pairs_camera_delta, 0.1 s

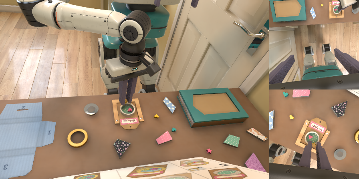R -31 33 591, -13 69 72, -87 27 -41, 15. L 140 -293 585, -13 69 71, -96 11 -28, 128. Camera 509, 13 -69 -71

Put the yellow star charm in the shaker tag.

R: position x=+0 y=+16 z=+8 rotation rx=-0.2 ry=+0.0 rz=+0.0 grip=-3
